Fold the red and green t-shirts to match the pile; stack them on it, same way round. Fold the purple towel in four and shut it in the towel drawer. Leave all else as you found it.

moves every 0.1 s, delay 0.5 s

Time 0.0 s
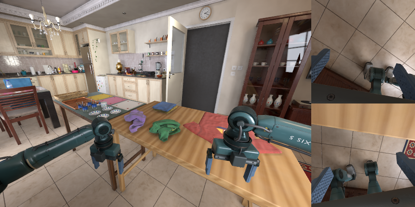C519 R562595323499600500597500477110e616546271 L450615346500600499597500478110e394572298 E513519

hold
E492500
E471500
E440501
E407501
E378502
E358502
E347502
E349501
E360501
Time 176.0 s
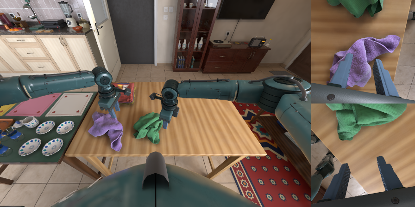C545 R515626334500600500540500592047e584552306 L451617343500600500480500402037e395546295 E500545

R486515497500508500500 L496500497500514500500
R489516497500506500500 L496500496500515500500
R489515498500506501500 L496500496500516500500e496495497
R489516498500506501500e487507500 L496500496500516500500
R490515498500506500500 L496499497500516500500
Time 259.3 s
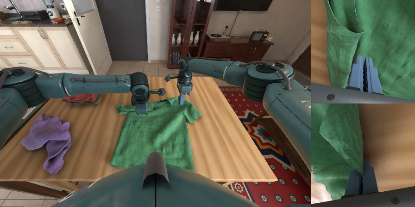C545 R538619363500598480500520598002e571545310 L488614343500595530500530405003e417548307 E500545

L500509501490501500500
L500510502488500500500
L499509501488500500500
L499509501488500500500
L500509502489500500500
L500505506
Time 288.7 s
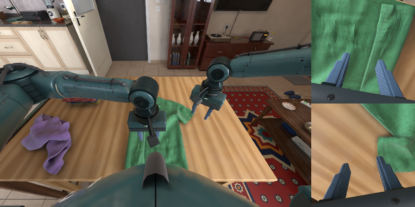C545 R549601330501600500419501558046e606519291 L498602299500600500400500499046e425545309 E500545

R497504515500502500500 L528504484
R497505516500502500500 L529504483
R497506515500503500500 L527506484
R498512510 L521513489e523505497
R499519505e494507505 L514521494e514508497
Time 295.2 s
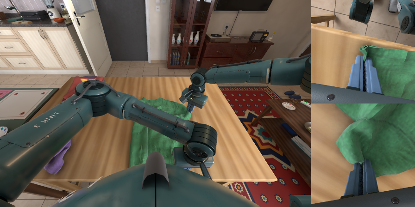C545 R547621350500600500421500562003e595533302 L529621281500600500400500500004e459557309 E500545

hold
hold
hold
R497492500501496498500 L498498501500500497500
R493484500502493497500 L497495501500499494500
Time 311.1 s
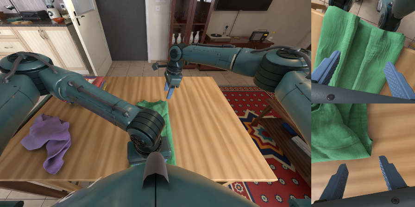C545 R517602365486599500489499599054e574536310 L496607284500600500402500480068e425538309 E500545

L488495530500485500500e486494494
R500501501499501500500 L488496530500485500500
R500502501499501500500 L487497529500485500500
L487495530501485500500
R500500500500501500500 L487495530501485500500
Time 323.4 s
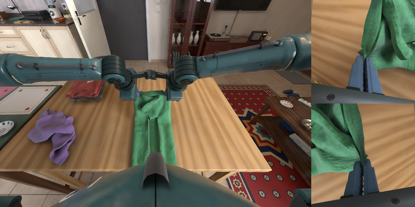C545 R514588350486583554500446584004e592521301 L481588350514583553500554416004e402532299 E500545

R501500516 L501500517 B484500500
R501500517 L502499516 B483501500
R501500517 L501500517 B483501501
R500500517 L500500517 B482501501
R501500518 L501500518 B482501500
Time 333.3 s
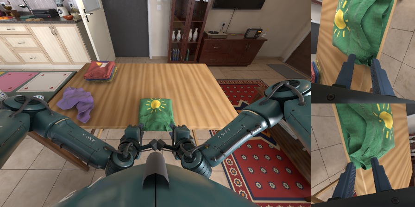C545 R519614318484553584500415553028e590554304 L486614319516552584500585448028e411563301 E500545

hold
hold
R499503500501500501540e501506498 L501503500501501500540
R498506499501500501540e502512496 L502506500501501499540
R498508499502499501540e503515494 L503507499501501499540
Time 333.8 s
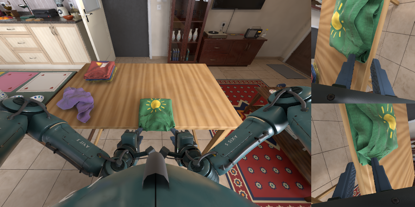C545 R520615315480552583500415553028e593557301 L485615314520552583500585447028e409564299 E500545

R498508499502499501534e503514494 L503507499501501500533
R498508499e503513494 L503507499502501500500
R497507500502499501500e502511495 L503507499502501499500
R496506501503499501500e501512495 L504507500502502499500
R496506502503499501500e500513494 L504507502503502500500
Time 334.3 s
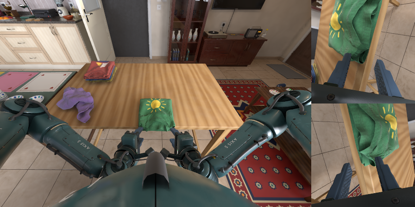C545 R519617314479551584500414552050e594561300 L486617314521550584500586448051e409566299 E500545

R495506503503499501500e500513494 L505506503503501500500
R495507503503499500500e499512495 L505506504503500499500e501511496
R496504505503499500500e501508496 L504504506503500499500e497510494
R498501508e504504496 L501502508e494506495
R500500509501500500500 L500500508
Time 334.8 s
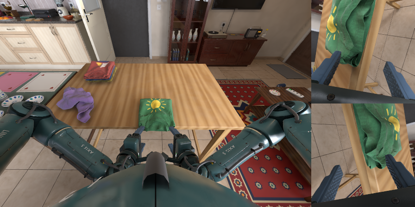C545 R518620314477547585501412548075e595568297 L488620314524547585499588452075e411568299 E500545

R501500509501500500500 L499499509501500500500
R501499509501500500500 L499499509
R500500509501500500500 L500500509501500500500
R500500508501500500500 L500500508501500500500
R500500508501500500500 L500500509502500500500
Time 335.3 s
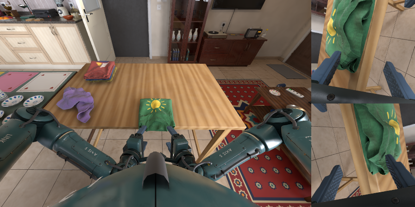C545 R516622317476543587500411545075e595571295 L489622317525543587500589455075e411572297 E500545

R500499508501500500500 L500500508
R500499508 L500499508
R500499508 L500499508
R500499508 L500499508
R500499507 L500499507
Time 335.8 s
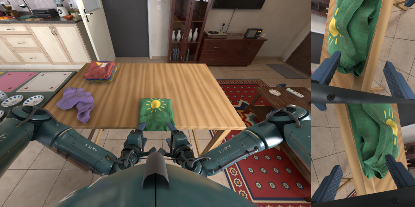C545 R517622322476541588500410543075e596570295 L489622322524541588500591457075e410570297 E500545

R500499507 L500499507
hold
hold
hold
R499499501500500500460 L501499501500500500460
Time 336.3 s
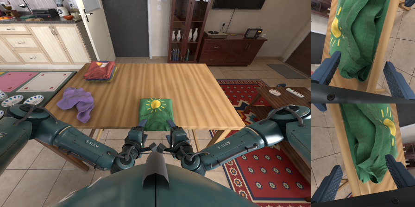C545 R517622326476541588500409542075e596569295 L489622326525541588500591458075e410569298 E500545

R498499502500500500460 L501498501499500500460
R498499502500500500460 L501498501499500500460
R499499501500500500460 L500499501500500500460
R500499500500500500460 L500500500500500500460
R500500500500500500460 L500500500500500500460
R500500500500500500462 L500500500500500500490
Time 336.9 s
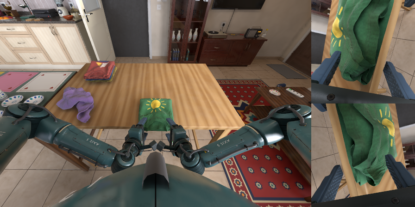C545 R516621328476541588500409542065e596568296 L489621328524541588500591458066e409568298 E500545

L500500500500500500490
L500500500500500500490
L500500500500500500490
L500500500500500500490
L500500500500500500491
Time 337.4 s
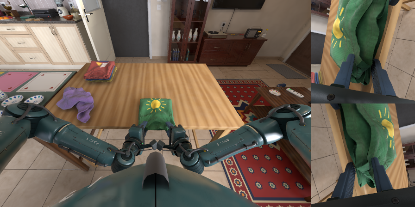C545 R516621328476541588500409542025e596568296 L489621328525541588500590457027e409568298 E500545

L500500500500500500495
L500501500500500500495
hold
hold
hold
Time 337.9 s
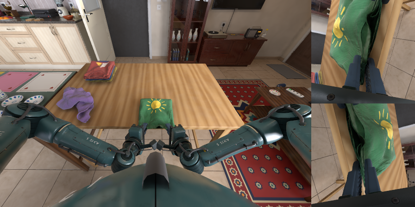C545 R516621328476541588500409542007e596568296 L489621328525541588500590457010e409568298 E500545

R500490499e500492503 L500490500e500491504
R501479500e503485504 L500479500
R501475502499501500500 L501475502499500501500
R500478504498501500500 L500477504498500501500
R500480505498500500500 L500479505498500500500
R500480505498500500500 L500480505498500500500
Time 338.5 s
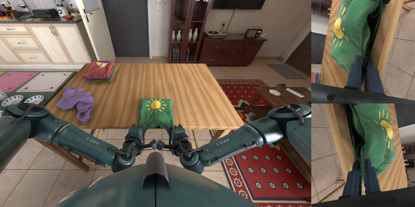C545 R516621328476541588500409542007e596568296 L489621328525541588500591458007e409568298 E500545

R500480505498500500500 L500480505498500500500
R500480505498500500500 L500480505498500500500
R500480507498500500500e503481502 L500480507498500500500e495483502
R500480508498500500500 L500480509498500500500e496480502
R500479509498500500500 L500480509498500500500
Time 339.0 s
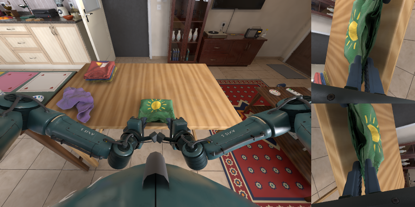C545 R516609329476544587500411545007e599559297 L490609329524544587499589455007e407559300 E500545

R500479510497500500500 L500479509497500500500
R500480510497500500500 L500479510497500500500
R500480510498500500500 L500479510498500500500
R500479510498500500500 L500479510498500500500
R500479510498500500500 L500480510498500500500
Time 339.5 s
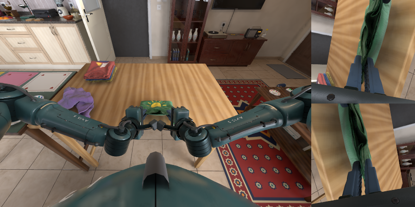C545 R516598333476547585500413549007e601550298 L489598333524547585499587451007e405550301 E500545

R500479511498500500500 L500479511498500500500
R500480512498500500500 L500479512498500500500e497482498
R500480513498500500500e502482498 L500479513498500500500e497481498
R500479513497500500500 L500479513498500500500
R500479514 L500479513497500500500
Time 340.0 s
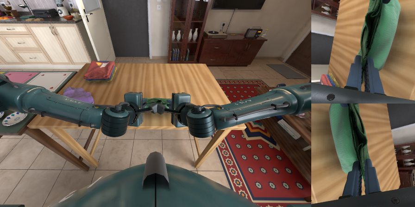C545 R516587338476551583500415553007e603542297 L490587338524551582499585447007e403542300 E500545

R500479513498500500500 L500480513
R500480513498500500500 L500480514498500500500
R500479513498500500500 L500479513498500500500
R500478510498500500500 L500478510498500500500
R500477507 L500477507
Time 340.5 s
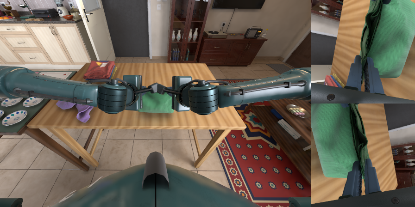C545 R516576345476555580500417556007e603533296 L490576345524554580499583444007e402533299 E500545

R500477506499500500500 L500476505499500500500
R500477506499500500500 L500477505e500485497
R500476506 L500476506499500500500
R500476505499500500500 L500477506
R500477506 L500476506499500500500
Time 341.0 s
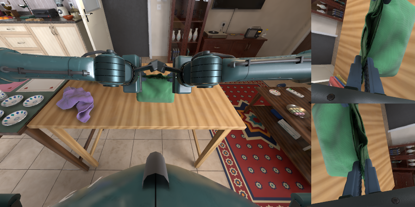C545 R516565351476558578500419559007e603527295 L489565351524558578499581441007e402527298 E500545

R500476506499500500500e497486497 L500476506
R500476506 L500476506499500500500
R500478505499500500500 L500478505
R500486503 L500486503
R500495501
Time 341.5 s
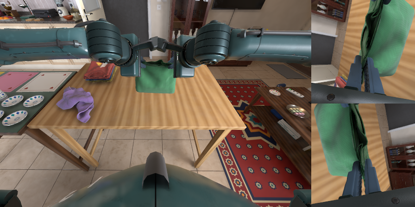C545 R516553354476559577500421561007e602521294 L490553354524559577499580439007e403521297 E500545

hold
hold
hold
L500500500
hold
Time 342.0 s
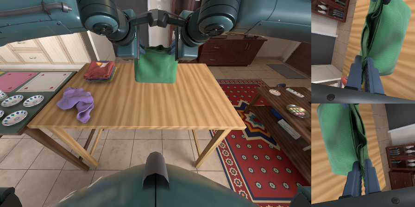C545 R516542357476560576500422562007e601516294 L490542357524560576499579438007e404517296 E500545

hold
B500501500
B502503500
B504507500
B506511500
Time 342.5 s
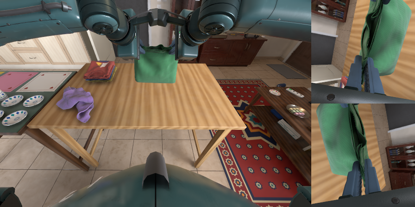C545 R516542357476560576500421562007e601516294 L490542357524560576499579439007e404517296 E500545

B508515500
B509518500
B511521500
B513524500
B515527499
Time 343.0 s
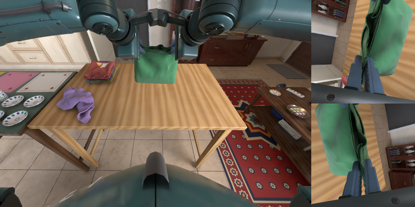C545 R516542357476560576500421562007e600517294 L490542357524560577499579439007e403517296 E500545

B516530499
B517532500
B518534500
B519536500
B520538499
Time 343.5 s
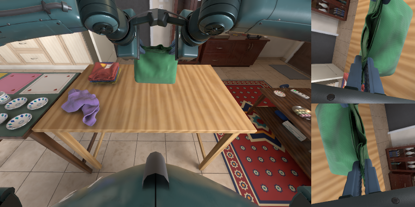C545 R516542357476560576500421562007e601517294 L490542357524560577499579439007e404517296 E500545

B520539500
B521539500
B521540500
B521540499
B521540499
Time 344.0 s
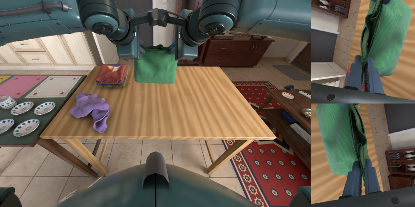C545 R516542357476560576500421562007e599516295 L490542357524560577499579439007e402517297 E500545

B521539500
L500500500499500500500 B521539500
L500500500 B520537500
B519536499
B518534499
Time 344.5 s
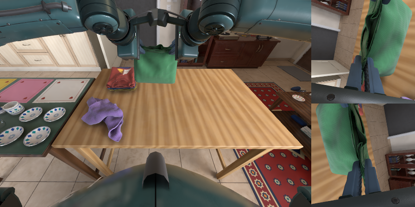C545 R516542357476560576500421562007e599516295 L490542357524560576499579439007e402517297 E500545

B517532500
B516530500
B514527500
B513525500
B511522500
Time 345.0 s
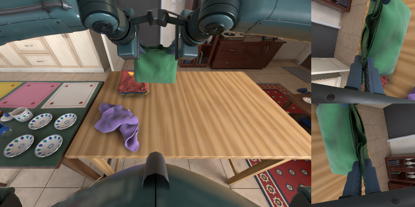C545 R516542357476560576500421562007e601516294 L490542357524560576499578438007e404517296 E500545

B510518499
B508515499
B506511500
B504508500
hold
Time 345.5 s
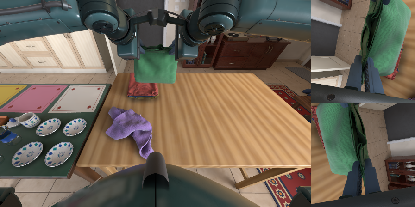C545 R516542357476560576500421562007e600516294 L490542357524560576499578438007e403517297 E500545

hold
hold
hold
hold
hold
